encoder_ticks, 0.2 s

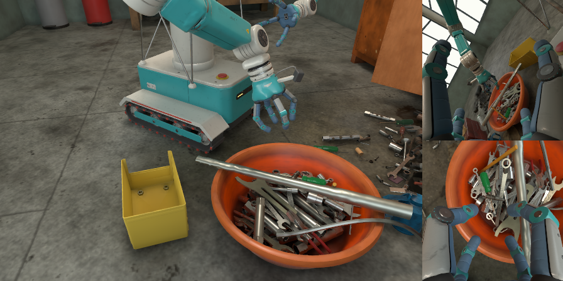R joints 73 63 -88 113 21 -57 -134, 498 -254 253, 44 4 -90, -58 -75 -31, 55, tips 0 -34 123, 34 0 123, 0 34 123, -34 0 123. L joints 56 70 -84 123 12 28 97, 299 90 412, -8 -99 -7, -96 10 -25, 126, tips 0 73 123, 73 0 123, 0 -73 123, -73 0 123. Torso joints 5. Camera 758 -880 646, -51 65 -56, 80 60 -3
2874,2767,1042,3338,2289,1399,523,55,0,-34,123,34,0,123,0,34,123,-34,0,123,2683,2848,1087,3448,2181,2370,3148,126,0,73,123,73,0,123,0,-73,123,-73,0,123,5

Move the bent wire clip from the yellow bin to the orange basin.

2872,2778,1042,3364,2285,1384,530,55,0,-34,123,34,0,123,0,35,123,-35,0,123,2683,2848,1087,3448,2181,2370,3148,126,0,73,123,73,0,123,0,-73,123,-73,0,123,5
